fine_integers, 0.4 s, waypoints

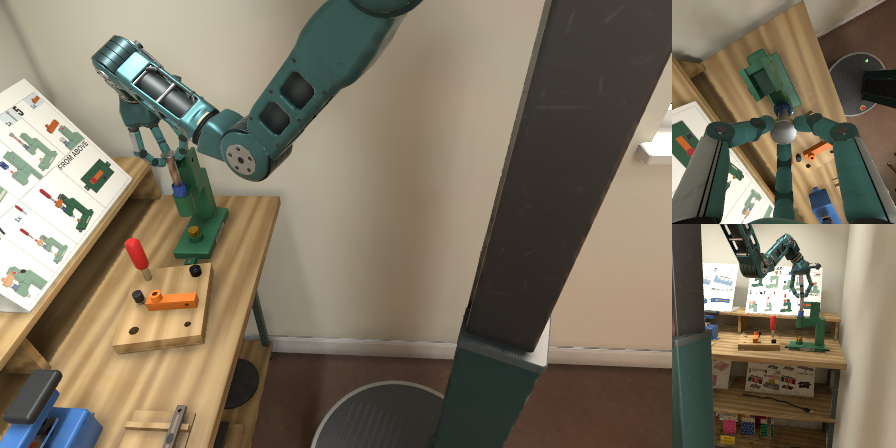R 592 -83 1087, -2 -14 -99, -80 60 -7, 26, tips 0 -22 152, 18 11 152, -18 10 152. Base. Camera -69 479 1543, 33 -69 -65, -91 -41 -4
59180,-8284,108749,13658,-27311,1803,2615,0,-2202,15169,1835,1059,15176,-1811,1046,15207,0,0,0

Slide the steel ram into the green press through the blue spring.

59147,-8244,103966,15301,-26551,1760,1183,0,-740,14498,139,-138,14259,-8,-156,14107,-2,0,4
